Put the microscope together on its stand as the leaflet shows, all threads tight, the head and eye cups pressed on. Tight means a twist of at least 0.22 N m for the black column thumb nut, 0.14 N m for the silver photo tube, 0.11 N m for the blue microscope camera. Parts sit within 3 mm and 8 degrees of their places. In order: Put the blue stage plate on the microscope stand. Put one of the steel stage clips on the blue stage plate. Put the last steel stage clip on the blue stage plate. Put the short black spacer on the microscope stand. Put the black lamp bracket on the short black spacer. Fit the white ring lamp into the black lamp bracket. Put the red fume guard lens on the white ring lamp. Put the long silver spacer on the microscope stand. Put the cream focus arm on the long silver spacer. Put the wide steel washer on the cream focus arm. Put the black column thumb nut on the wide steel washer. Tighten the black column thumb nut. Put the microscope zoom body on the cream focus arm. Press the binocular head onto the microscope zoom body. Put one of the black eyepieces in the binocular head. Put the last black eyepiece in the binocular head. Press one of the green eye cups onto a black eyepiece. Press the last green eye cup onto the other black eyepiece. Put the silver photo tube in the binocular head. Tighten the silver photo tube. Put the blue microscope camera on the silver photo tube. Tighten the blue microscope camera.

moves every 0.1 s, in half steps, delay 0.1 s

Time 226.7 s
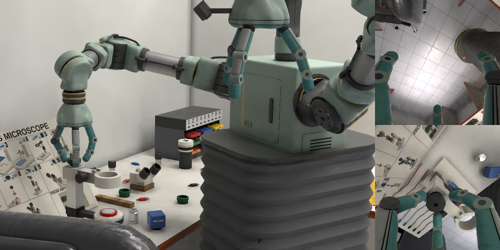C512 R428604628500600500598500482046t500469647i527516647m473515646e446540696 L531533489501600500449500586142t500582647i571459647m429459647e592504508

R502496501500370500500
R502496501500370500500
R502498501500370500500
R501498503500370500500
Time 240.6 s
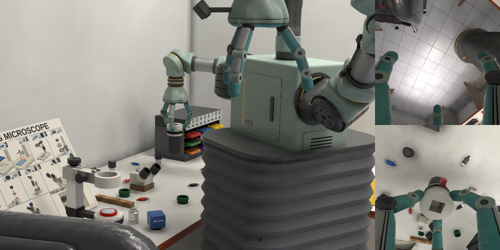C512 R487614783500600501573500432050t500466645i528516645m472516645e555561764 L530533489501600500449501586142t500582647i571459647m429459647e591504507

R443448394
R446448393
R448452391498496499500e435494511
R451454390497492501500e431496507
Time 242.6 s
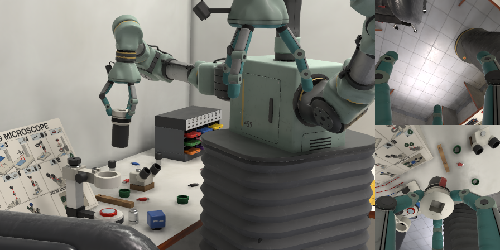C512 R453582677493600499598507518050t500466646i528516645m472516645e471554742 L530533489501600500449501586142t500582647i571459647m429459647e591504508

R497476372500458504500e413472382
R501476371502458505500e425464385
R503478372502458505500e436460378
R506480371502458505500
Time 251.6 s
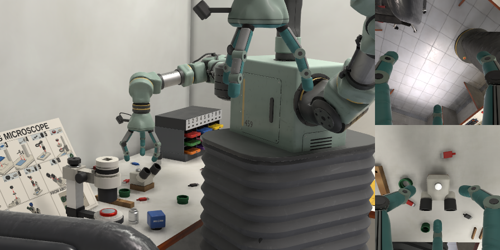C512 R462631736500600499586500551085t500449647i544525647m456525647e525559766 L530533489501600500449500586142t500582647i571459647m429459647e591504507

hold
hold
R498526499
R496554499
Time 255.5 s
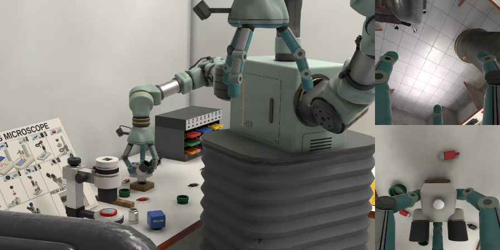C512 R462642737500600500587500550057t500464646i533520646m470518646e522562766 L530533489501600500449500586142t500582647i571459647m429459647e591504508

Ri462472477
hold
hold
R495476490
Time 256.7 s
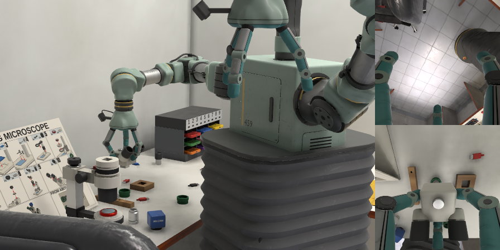C512 R449624714500600500587500550057t500464646i534519646m471518646e504560762 L530533489501600500449501586142t500582647i571459647m429459647e591504507

R462434395
R469434393499498504500
R476436392498498506500
R482438388
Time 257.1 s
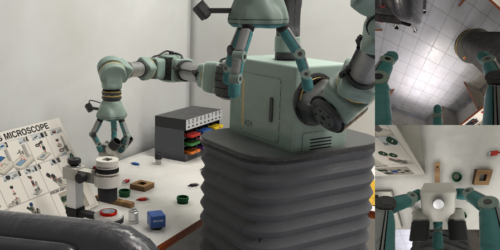C512 R442613695498600500586501550057t500464646i534519646m471518646e486558754 L530533489501600500449500586142t500582647i571459647m429459647e591504507

R487438385498500506500
R490440382498500506500m535479479
R495442382
R502446380499500504500
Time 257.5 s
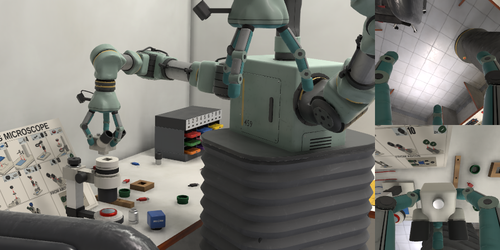C512 R439602675495600499586505551057t500464646i534519646m471518646e470554742 L530533489501600500449500586142t500582647i571459647m429459647e592504507

R506446380498498506500e426462400
R511446380498498506500e433460398
R514446383498498506500
R518446383498500506500
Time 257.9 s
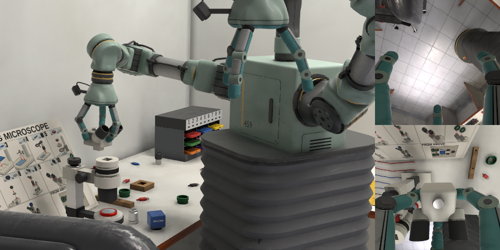C512 R440594653492600498585508551056t500464646i534519646m471517646e457548725 L531533489501600500449500586142t500582647i571459647m429459647e592504507

R525450383498500506500
R532454381498500506500i461472476m534479480
R538458386
R541468400499498504500
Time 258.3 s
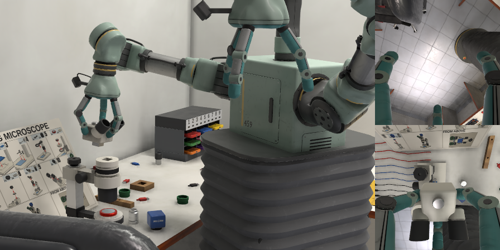C512 R444586631489599498585511551056t500464646i534519646m471517646e448542704 L531533489501600500449500586142t500582647i571459647m429459647e592504507

R537478416499498504500
R531492437
R522500455499500504500
R514502475
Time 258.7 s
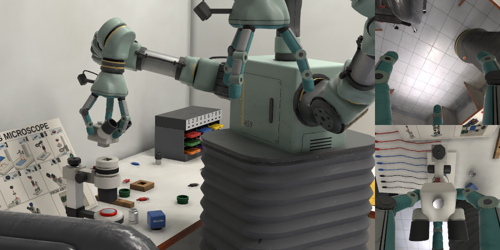C512 R450583616487599497585512552056t500464646i534519646m471517646e445538687 L531533488501600500449500586142t500582647i571459647m429459647e592504507

hold
R502496501498500499500t500534485m533480481
hold
hold
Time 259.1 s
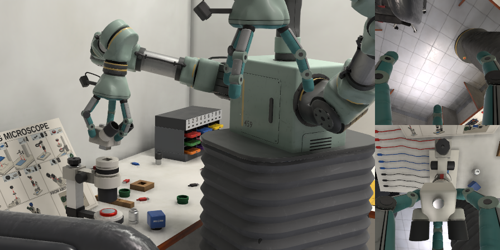C512 R451583614486599497585513552056t500464646i534519646m471517646e444538683 L531533489501600500449500586142t500582647i571459647m429459647e592504507

hold
hold
hold
R500496504
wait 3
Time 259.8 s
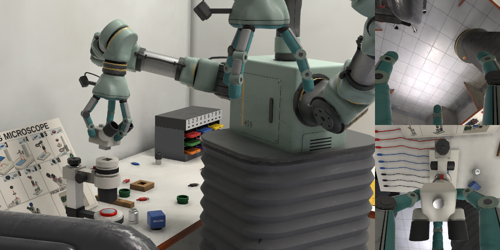C512 R451583614486599497585513552056t500464646i534519646m471517646e444539684 L531533489501600500449500586142t500582647i571459647m429459647e592504507

R503512503501502503500i462471476m532480481
R505528504
R505534504501502503500
R505528504
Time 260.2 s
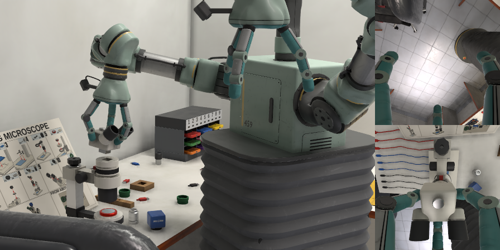C512 R451587614485599497585514551056t500464646i534519646m471517646e444540684 L531533489501600500449500586142t500582647i571459647m429459647e592504507

R503516503
R503510503t501533485m531480482
R507502505
R509500506
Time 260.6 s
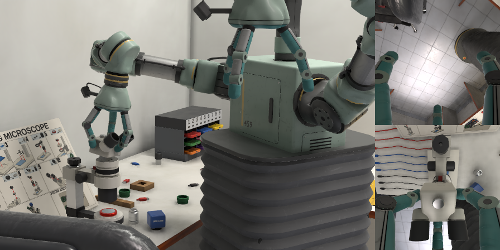C512 R451591615485599497585514551056t500464646i534519646m472517646e443543684 L531533489501600500449500586142t500582647i571459647m429459647e592504507

R510500506501500498500
R507498505500500494500t501533486i461471476
R503500503503500488500
R495498502505502483500
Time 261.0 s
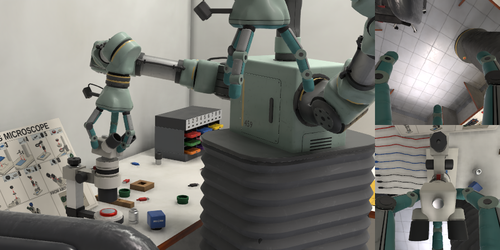C512 R452591615487599498585513551056t500464646i534519646m471517646e443543684 L531533489501600500449500586142t500582647i571459647m429459647e592504507

R493500502506500479500
R491500501505500481500t501533486i461471475m530481483
R493504502503500486500
R496508500
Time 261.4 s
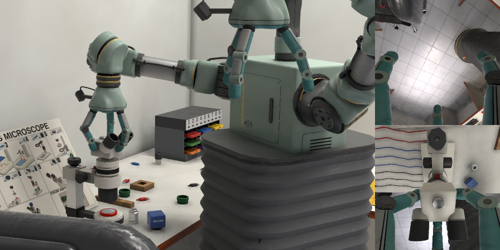C512 R451591615498600501586501551056t500464646i534519646m471517645e443544683 L531533489501600500449500586142t500582647i571459647m429459647e592504507

R497516501
R497522501
R499522502t501534485i462471476m529481484
R499524502
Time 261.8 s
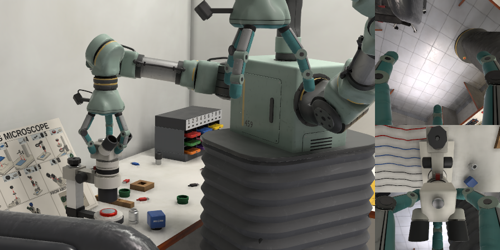C512 R451593615500600501586499551056t500464646i534519646m472517645e443545683 L531533489501600500449500586142t500582647i571459647m429459647e592504507

R499528502i463472478
R499528502t500533486i460477478m535479479
hold
hold
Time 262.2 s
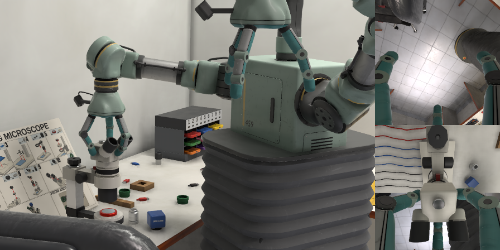C512 R451594614499600501586500551055t500465645i533520646m472517645e443546683 L531533489501600500449500586142t500582647i571459647m429459647e591504507

hold
R499510504
R499498504
R499490504
R500482504
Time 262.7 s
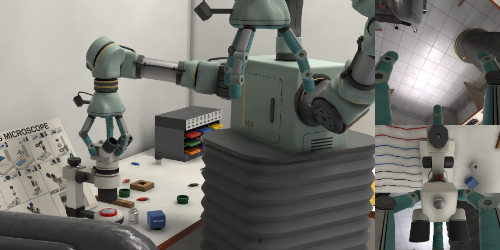C512 R451594614500600501586499551055t500465645i533521646m473517645e443546683 L531533488501600500449500586142t500582647i571459647m429459647e591504507

hold
R503484503
hold
hold
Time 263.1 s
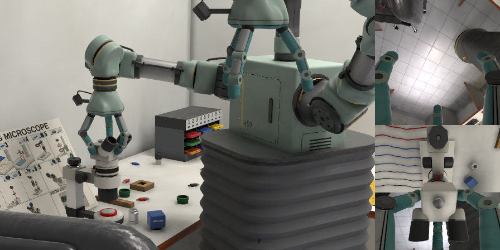C512 R451593614501600501586499551055t500465645i532521646m472517645e443545683 L530533488501600500449500586142t500582647i571459647m429459647e592504507

hold
hold
R501500503502498501500
R503508503t500525491i470480486m527484486
R503510503501498503500t500509498i489493497m510494497
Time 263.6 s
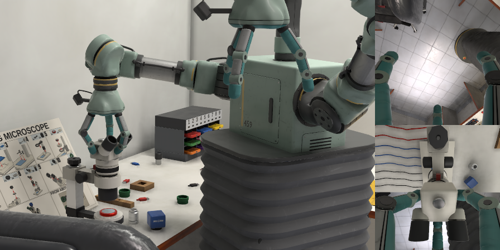C512 R451593614500600502586499551055t500465645i532521646m472517645e443545683 L531533489501600500449500586142t500582647i571459647m429459647e592504507

R501504503t500499500i501500500m499500500
R499502502502500501500t500498500i502501500m498501500
R499498502t500497500i502501500m498501500
R499478502t500496500i503501500m497502500
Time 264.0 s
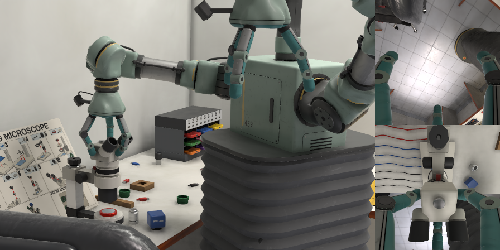C512 R451594614499600502586500552060t500462646i535523646m470518645e443546682 L531533489501600500449500586142t500582647i571459647m429459647e592504507

R499450502t500504500i495494499m504497500
R496420511500496500500t500518495i478484493m521487493
R488406525500494500500t500531489i463476483m534480483
R467426558500488500500t500531486i462477478m536479477
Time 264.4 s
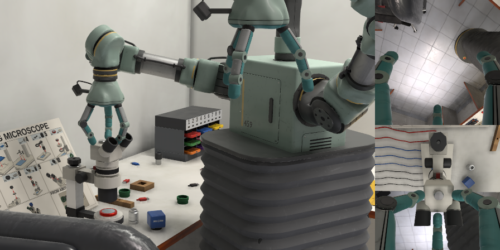C512 R450585615499600502585499553038t500472644i524515643m480512643e444541682 L531533489501600500449500586142t500582647i571459647m429459647e592504507

R447460586500484500500t500490505i510506506m486508507
R439496611500480500500t500480510
R441514618498478499500
R449524620498478499500
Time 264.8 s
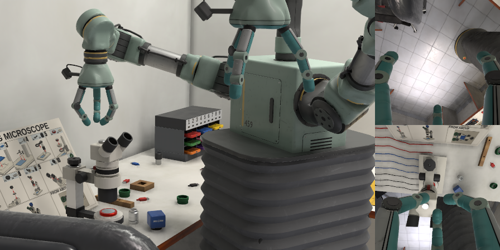C512 R441578630499600502579499561036t500472646i522513645m479512645e447534695 L531533489501600500449500586142t500582647i571459647m429459647e592504507

R454530617500478500500t500499500
R460536618500478500500
R463538621502478501500t500499500
R467540622500478500500
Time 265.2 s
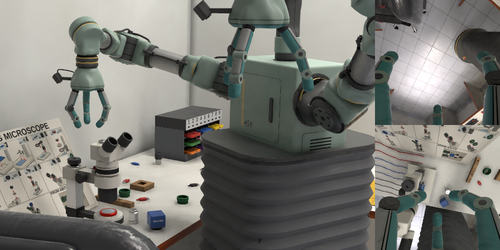C512 R433585651500600501570499571047t500469646i527516646m473516647e453538714 L531533489501600500449500586142t500582647i571459647m429459647e592504507

R469540623500480500500
R471542622500480500500
R476546622502480501500
R482546622502478501500
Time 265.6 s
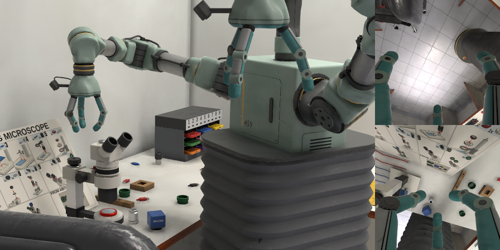C512 R426592673500600501560499580047t500468647i527516646m472516647e461545730 L531533489501600500449500586142t500582647i571459647m429459647e592504507

R486546623500478500500
R490546625500478500500
R496548625500478500500
R499550622502478501500
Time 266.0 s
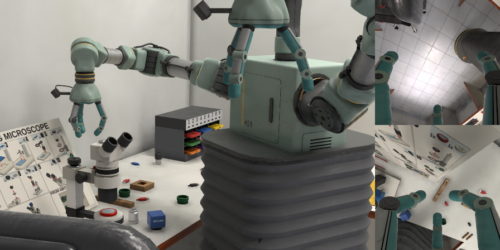C512 R423601695500600501549499587048t500468647i527516646m472516647e472551743 L531533489501600500449500586142t500582647i571459647m429459647e592504507

R500548620500478500500
R505548618500478500500
R509548620500480500500
R513548619502480501500
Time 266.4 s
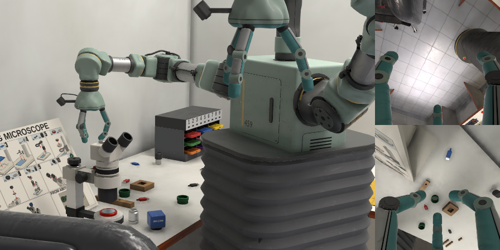C512 R423611717500600500537500593048t500468647i527516646m472516647e483558751 L531533489501600500449500586142t500582647i571459647m429459647e591504507

R514548622502478501500
R515548620500478500500e545520522
R518548619500478500500e542522519
R520548618500478500500
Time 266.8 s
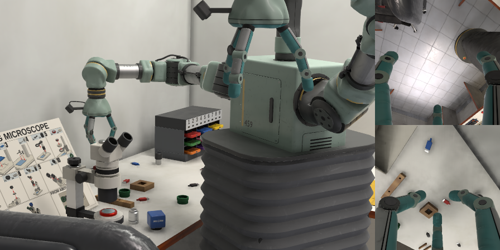C512 R425620739500600500524500597048t500468647i527516646m472516647e492561757 L531533489501600500449500586142t500582647i571459647m429459647e591504507

R521546620499478502500
R521546620499480502500
R521546616502480501500
R518540602502482501500
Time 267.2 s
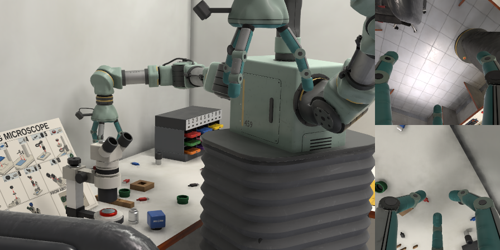C512 R429629760500600499511501599048t500468647i527516646m472516647e498564760 L531533489501600500449500586142t500582647i571459647m429459647e591504507

R516534586502484501500e494510498
R509524570500486500500
R506518556502490501500
R503508536502494501500
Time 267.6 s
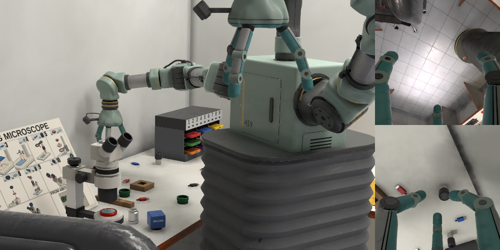C512 R431636776501600499501501600048t500468647i527516646m472516647e498565759 L530533489501600500449500586142t500582647i571459647m429459647e591504507

R502502516
hold
hold
hold
hold
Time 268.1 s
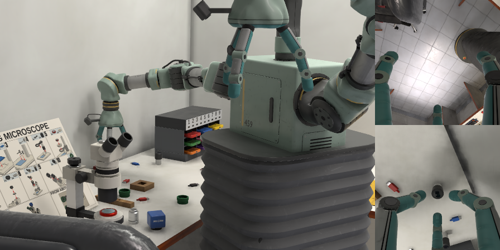C512 R431637779500600500499500600048t500468647i527516646m472516647e497565759 L531533489501600500449500586142t500582647i571459647m429459647e591504507

hold
R504496495
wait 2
R503496499
hold
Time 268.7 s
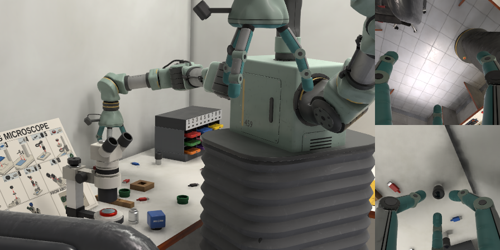C512 R431637778500600500499500600048t500468647i527516646m472516647e497565759 L531533489501600500449500586142t500582647i571459647m429459647e591504507

hold
R501518503
R502538505
R505550504
R506546502t500503500i497498500m503498500
R504538501t500504499i496497499m505497499
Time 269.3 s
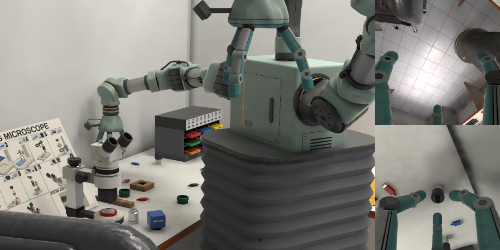C512 R431642779500600500499500600048t500468647i527516646m472516647e495566758 L531533489501600500449500586142t500582647i571459647m429459647e591504507

R502530501499500502500t500504500i498499500m503499500
Ri499499500m501499500
Rt500503499i496498499m504498499e490492498
Rt500503500i498499500m502499500
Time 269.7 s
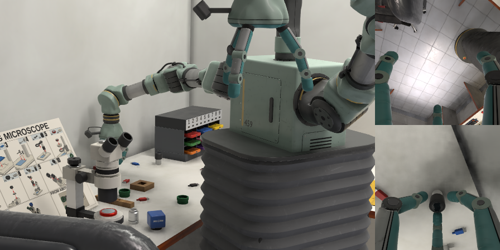C512 R431649779500600500499500600040t500472647i525514646m476514646e493566757 L530533489501600500449500586142t500582647i571459647m429459647e591504507

Rt500505500i497498500m504498500
Ri497499501m503498501
Rt500504500i497498500m503498500
Rt500505500i496498500m504498500e490488498
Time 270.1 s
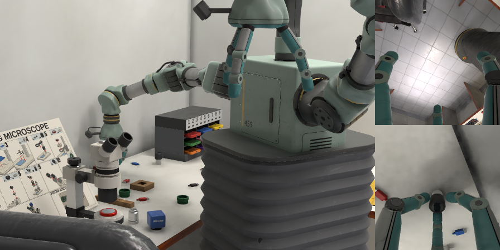C512 R431649779500600500499500600032t500477646i521512646m479512646e493565757 L531533489501600500449500586142t500582647i571459647m429459647e591504507

Ri496498500m504497500
R502498501t500499500i496498500m500499500
Rt500502499i499499499m502499499
R504494501t500506497i495497497m507496496
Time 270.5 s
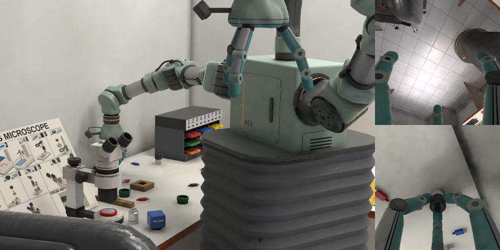C512 R431649779500600500499500600026t500479647i518511647m481511647e492564757 L531533489501600500449500586142t500582647i571459647m429459647e591504507

R504488500t500511496i490494495m513493494
R504478500t500512495i488493494m515491493
R503472499i488493494m514491493
R503476499
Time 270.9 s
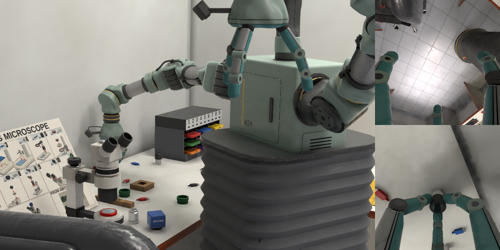C512 R431648780500600500499500600024t500481646i517510646m483511646e493563757 L530533489501600500449500586142t500582647i571459647m429459647e591504507

Rm513491493
hold
hold
R500470489
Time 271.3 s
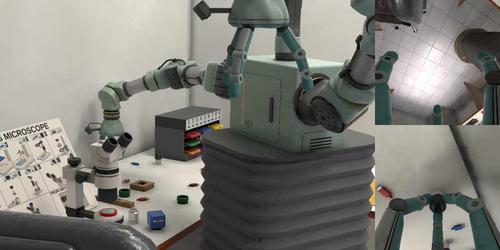C512 R431645780500600500499500600024t500481646i517510646m483511646e494563758 L531533489501600500449500586142t500582647i571459647m429459647e591504507

R495442479
R489414457
R480404441
R471404420
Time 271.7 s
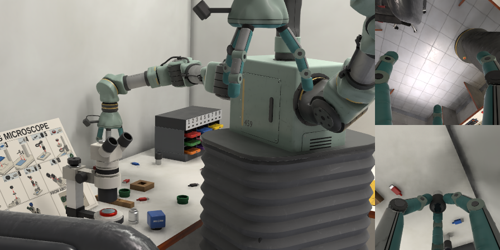C512 R429635775500600500499500600024t500481646i517510646m483511646e496562759 L531533489501600500449501586142t500582647i571459647m429459647e591504507

R468408408
R469418398
R473424393
R477428390
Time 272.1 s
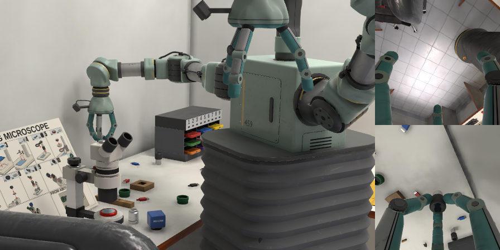C512 R424620758500600500499500600024t500481646i517510646m483511646e495559758 L530533489501600500449500586142t500582647i571459647m429459647e591504507

R480430387
R483430384
R489432382500496500500m512490493
R492432379500486504500
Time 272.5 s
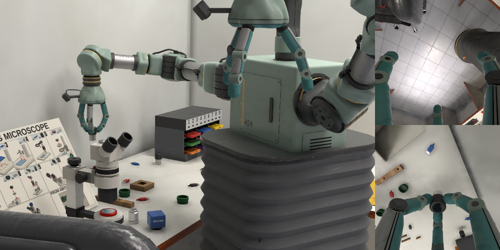C512 R420608738500600500499500600024t500481646i517510646m483511646e489557755 L531533489501600500449500586142t500582647i571459647m429459647e591504507

R496434380501476509500
R500438380504468512500
R505440379506464513500
R510442377508460514500
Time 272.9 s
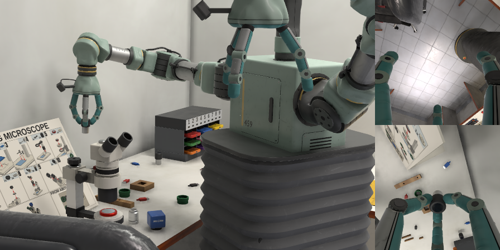C512 R419597717494600502484497599024t500481646i517510646m482510646e482556751 L530533489501600500449500586142t500582647i571459647m429459647e591504507

R512444378508460514500
R516446377508460514500e447478454
R520448379508460514500e445474448
R526450379509460514500e445468444
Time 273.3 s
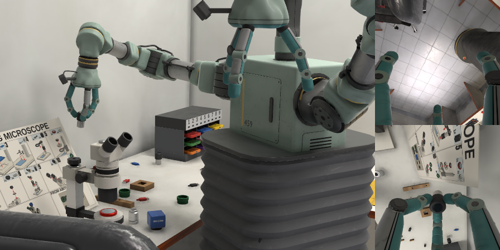C512 R420587694484599504461490592024t500481646i517510646m482510646e473554744 L531533489501600500449500586142t500582647i571459647m429459647e591504507

R532452379512460513500
R535452378512462513500
R537454379513462511500e443448420
R541456379515462512500e450432414
